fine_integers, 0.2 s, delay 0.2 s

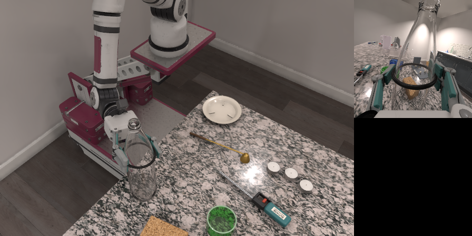R 626 -573 1093, 93 -38 0, -37 -91 18, 80. Camera 986 -895 1752, -41 54 -74, 79 61 0
62623,-57305,109269,19698,-2066,19020,7993

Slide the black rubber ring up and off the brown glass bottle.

62695,-57266,109456,20087,-3623,19906,7486
